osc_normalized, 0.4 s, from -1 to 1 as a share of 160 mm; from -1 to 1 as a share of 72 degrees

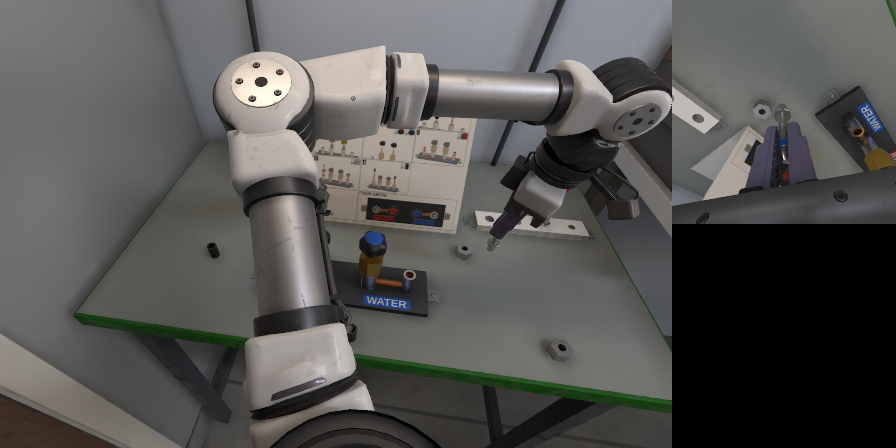R 642 -192 139, 10 17 -98, -89 45 -1, 9. Base. Head 8 46. Camera 250 12 515, 69 10 -72, 15 -99 0

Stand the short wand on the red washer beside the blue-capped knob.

[-0.211, 0.540, 0.014, 0.000, -0.003, 0.108, 1.00, 0.000, 0.000, 0.000, 0.000, 0.000]
